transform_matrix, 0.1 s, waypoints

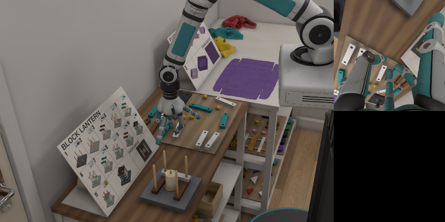R 552 58 117, 0 0 -100, 84 -55 0, 30, tips 0 -23 147, 109 -35 133, 14 19 147, -13 19 147, -112 -36 129. Base. Camera 230 1394 1074, 21 -82 -54, -98 -22 -5
matrix: 0.545 0.838 0.002 0.552 0.838 -0.545 0.001 0.058 0.002 0.001 -1.000 0.117; gripper: 0.030; thumb: 0.000 -0.023 0.147; index: 0.109 -0.035 0.133; middle: 0.014 0.019 0.147; ring: -0.013 0.019 0.147; little: -0.112 -0.036 0.129
base: 0.000 0.000 0.000

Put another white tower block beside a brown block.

matrix: 0.196 0.981 0.004 0.557 0.981 -0.196 -0.002 0.006 -0.001 0.004 -1.000 0.090; index: 0.113 -0.036 0.129; middle: 0.014 0.018 0.147; little: -0.112 -0.036 0.130
